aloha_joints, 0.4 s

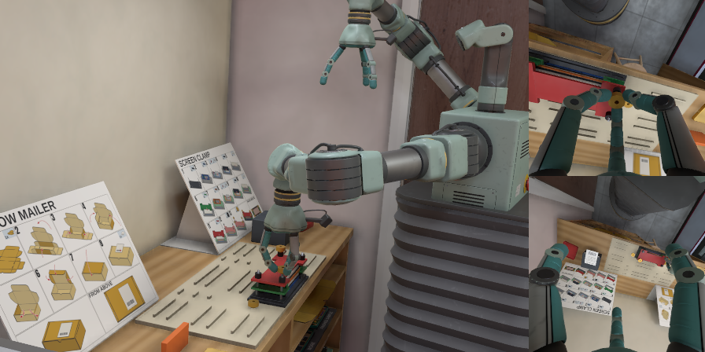R joints 132 9 -81 78 -107 144 113, 382 2 512, 0 0 -100, 0 100 0, 142, tips 0 -82 147, 71 41 147, -71 41 147. L joints 83 77 -92 127 -128 101 168, 355 372 100, 0 0 -100, -86 52 0, 20, tips 0 18 146, 15 -8 147, -15 -9 147. Torso joints 412. Base. Camera -282 1517 577, 51 -84 -20, -85 -53 6
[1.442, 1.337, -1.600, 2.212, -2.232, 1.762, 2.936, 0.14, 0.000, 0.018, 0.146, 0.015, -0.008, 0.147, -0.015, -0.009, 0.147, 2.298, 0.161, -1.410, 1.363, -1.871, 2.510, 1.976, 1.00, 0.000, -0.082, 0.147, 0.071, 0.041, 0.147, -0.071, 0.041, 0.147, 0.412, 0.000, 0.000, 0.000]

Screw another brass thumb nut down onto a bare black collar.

[1.428, 1.336, -1.603, 2.210, -2.238, 1.745, 2.944, 0.03, 0.000, 0.013, 0.144, 0.007, -0.004, 0.142, -0.008, -0.005, 0.143, 2.298, 0.161, -1.409, 1.364, -1.871, 2.510, 1.976, 1.00, 0.000, -0.082, 0.147, 0.071, 0.041, 0.147, -0.071, 0.041, 0.147, 0.412, 0.000, 0.000, 0.000]
